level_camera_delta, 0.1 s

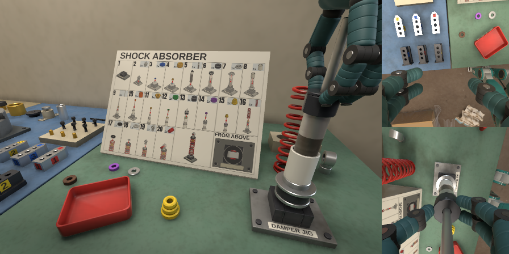R 171 48 222, 1 100 0, -8 1 -100, 29, tips 0 -23 145, 12 22 146, -12 24 147. L -354 -31 274, 0 100 0, 93 0 -37, 60, tips 0 39 145, 12 -38 146, -12 -38 146. Base. Head 22 25. Camera 277, 0 42 91, 100 0 0

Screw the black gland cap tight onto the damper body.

R501500500501552500485t500518494i500488497m500484495 L500500500500500500501t500500500i500500500m500500500 B500500500
